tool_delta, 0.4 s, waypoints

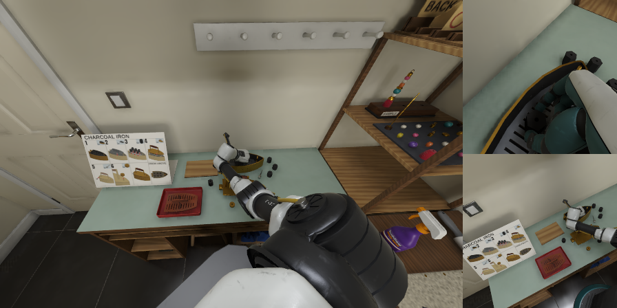R 54 708 651, -11 91 39, 97 2 23, 16, tips 15 25 124, 16 67 125, 6 45 63, -10 42 56, -22 42 51. Base. Camera 761, 0 72 70, 100 0 0

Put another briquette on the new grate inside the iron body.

R509504477500500500501t500498500i500502500m500500506r500499504l500498504 B500500500
